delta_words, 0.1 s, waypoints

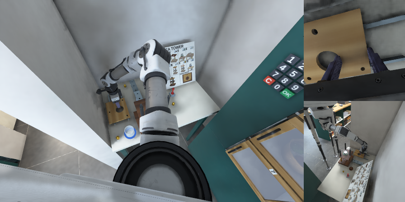R -241 687 485, 0 100 0, -36 0 93, 57. Base. Head 9 54. Camera 1449, 0 81 59, 100 0 0

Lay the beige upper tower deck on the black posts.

R up 3 tipaway 0 close 10 B500500500 E497498
